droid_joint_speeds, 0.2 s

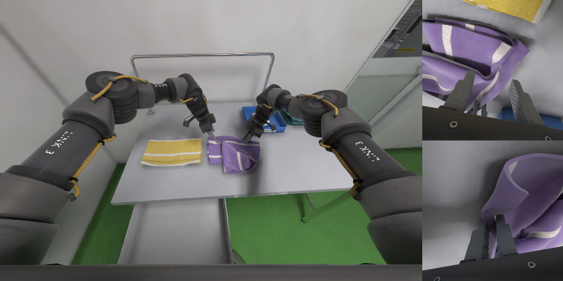R joints 89 11 -123 40 -59 47 36, 656 -188 834, -14 37 -92, -99 -7 12, 12. L joints 95 2 -113 58 -52 25 70, 647 -11 896, 3 -37 -93, 100 7 0, 50. Torso joints 707. Base. Head 0 47. Camera 130 -1 1402, 68 0 -73, 0 -100 0

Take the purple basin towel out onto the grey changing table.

[-0.01, -0.04, -0.06, -0.08, 0.02, 0.07, -0.01, 0.94, 0.00, -0.01, 0.00, -0.01, 0.00, 0.01, 0.00, 0.55, 0.000, 0.000, 0.000, 0.00, 0.00, 0.00]
